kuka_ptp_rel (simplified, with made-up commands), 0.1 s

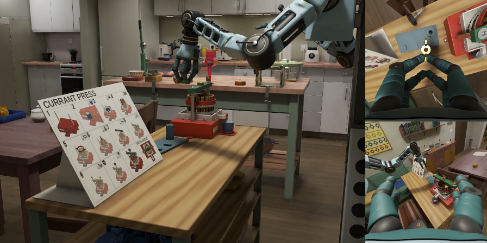R joints -33 22 58 142 -59 84 -127, 304 -288 457, 51 84 -20, 81 -54 -23, 112, tips 19 -66 131, 19 66 131, -19 66 131, -19 -66 131. L joints 36 23 -25 92 35 -105 95, 545 187 263, 18 -3 -98, -36 -93 -4, 0, tips 19 6 130, 19 -8 131, -19 -5 130, -19 5 130. Torso joints 866. Base. Camera 22 1575 424, 35 -91 -21, -93 -36 0

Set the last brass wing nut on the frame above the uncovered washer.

R: PTP_REL {A1 -0.02, A2 -0.04, A3 0.03, A4 0.06, A5 0.01, A6 0.00, A7 0.01}
L: PTP_REL {A1 1.97, A2 -3.19, A3 -1.98, A4 -2.52, A5 -0.38, A6 -0.55, A7 -0.33}
L: GRIP(0.4)
